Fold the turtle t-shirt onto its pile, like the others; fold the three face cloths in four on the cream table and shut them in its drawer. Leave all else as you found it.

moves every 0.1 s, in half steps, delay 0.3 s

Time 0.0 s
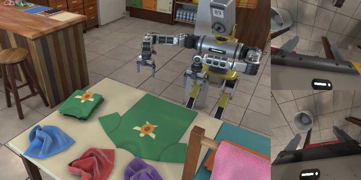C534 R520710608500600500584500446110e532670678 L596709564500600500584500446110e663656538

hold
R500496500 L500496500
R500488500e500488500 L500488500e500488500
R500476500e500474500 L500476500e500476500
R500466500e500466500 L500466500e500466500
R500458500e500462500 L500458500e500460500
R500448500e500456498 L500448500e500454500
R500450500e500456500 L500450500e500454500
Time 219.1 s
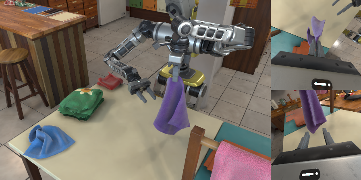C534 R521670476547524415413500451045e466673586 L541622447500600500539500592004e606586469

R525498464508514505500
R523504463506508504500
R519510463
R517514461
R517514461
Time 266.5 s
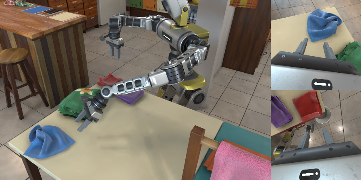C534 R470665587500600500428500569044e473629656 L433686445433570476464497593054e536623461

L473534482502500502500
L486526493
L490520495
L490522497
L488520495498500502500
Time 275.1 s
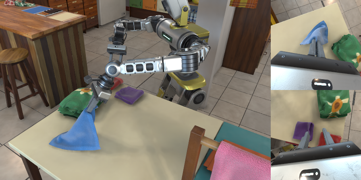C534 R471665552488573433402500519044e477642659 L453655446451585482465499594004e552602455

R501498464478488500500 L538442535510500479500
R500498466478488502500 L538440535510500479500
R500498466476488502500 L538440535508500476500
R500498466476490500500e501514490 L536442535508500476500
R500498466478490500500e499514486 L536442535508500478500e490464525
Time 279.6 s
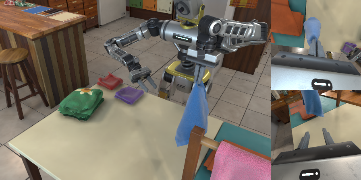C534 R522664493555534424419500442044e464653601 L561620440495600494421500561004e624585479

hold
hold
hold
hold
hold
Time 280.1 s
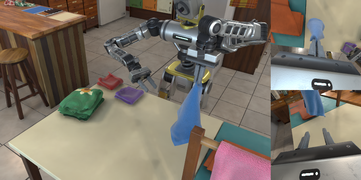C534 R522664493555534424419500442044e464653601 L561620440495600494421500561004e624585479

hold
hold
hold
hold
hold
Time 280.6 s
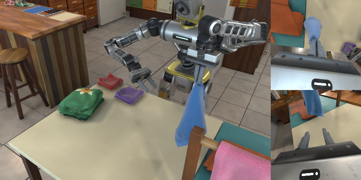C534 R522664493555534424419500442044e464653601 L561620440495600494421500561004e624585479

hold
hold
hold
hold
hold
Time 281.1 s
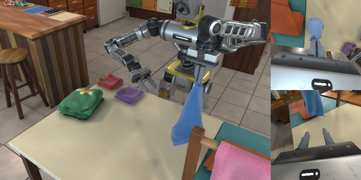C534 R522664493555534424419500442044e464653601 L561620440495600494421500561004e624585479

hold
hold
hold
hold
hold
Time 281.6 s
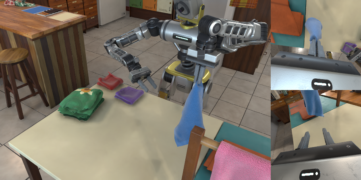C534 R522664493555534424419500442044e464653601 L561620440495600494421500561004e624585479

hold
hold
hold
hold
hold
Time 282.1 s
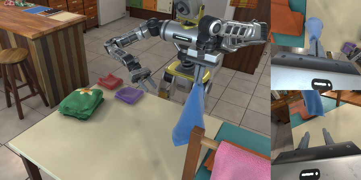C534 R522664493555534424419500442044e464653601 L561620440495600494421500561004e624585479

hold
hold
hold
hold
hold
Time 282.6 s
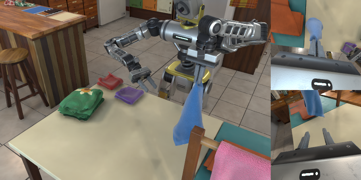C534 R522664493555534424419500442044e464653601 L561620440495600494421500561004e624585479

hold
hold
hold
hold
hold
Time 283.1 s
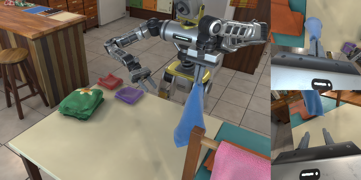C534 R522664493555534424419500442044e464653601 L561620440495600494421500561004e624585479

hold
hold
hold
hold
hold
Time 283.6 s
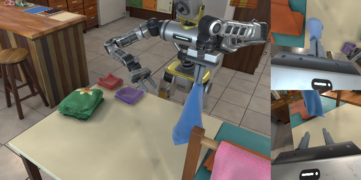C534 R522664493555534424419500442044e464653601 L561620440495600494421500561004e624585479

L496500504500488500500
L491500507502478500500
L489498507502476500500
L489498507500474500500
L489500509500474500500
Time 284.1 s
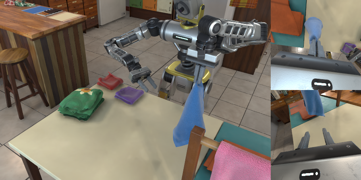C534 R522664493555534424419500442044e464653601 L560620441495600494417500556004e623585479

L489500509502476500500
L489498507502476500500
L489498507502474500500
L489498509502474500500
L489500509502476500500
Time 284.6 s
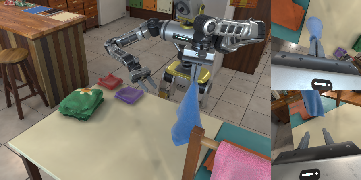C534 R522664493555534424419500442044e464653601 L558620443497600494406499535004e620584480

L491500507500476500500
L489500507500474500500
L489498509502474500500
L489498509502476500500
L489500507502476502500
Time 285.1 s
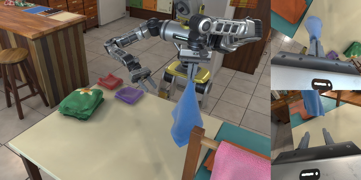C534 R522664493555534424419500442044e464653601 L555620446498600495401499512004e618582481

L489500507500474502500
L489500509500474500500
L489498509502476500500
L489498507502476500500
L491500507502474500500
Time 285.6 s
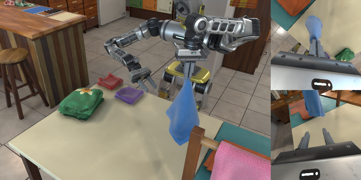C534 R522664493555534424419500442044e464653601 L552620448498600495401498488004e615581481

L489500509502474500500
L489500509502476500500
L489500509502476500500e489490509
L489500509502474500500
L489498509500474500500
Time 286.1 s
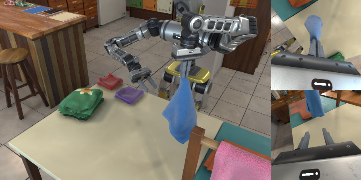C534 R522664493555534424419500442044e464653601 L549619450499600497406498465004e613581482

L489498507500476500500
L489500507502476500500
L489500509502474500500
L491500509502474500500
L491498507502476500500
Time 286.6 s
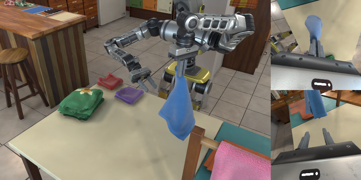C534 R522664493555534424419500442044e464653601 L546619453500600498417498444004e610579484

L489498507502476500500
L487500509502474500500
L489500509500474500500
L491500507500476500500
L494500506500486500500
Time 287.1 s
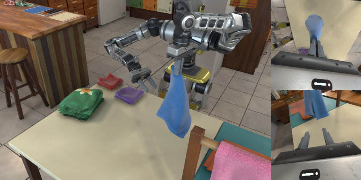C534 R522664493555534424419500442044e464653601 L543619455500600500433500426004e607578485

hold
hold
hold
hold
hold
